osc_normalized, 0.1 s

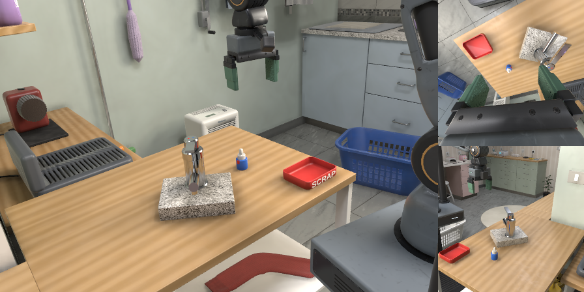R 479 128 321, 0 0 -100, 0 100 0, 94. Camera -257 552 546, 83 -37 -42, -44 -90 -8

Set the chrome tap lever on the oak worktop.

[0.000, 0.000, 0.000, 0.000, 0.000, 0.000, -1.00]
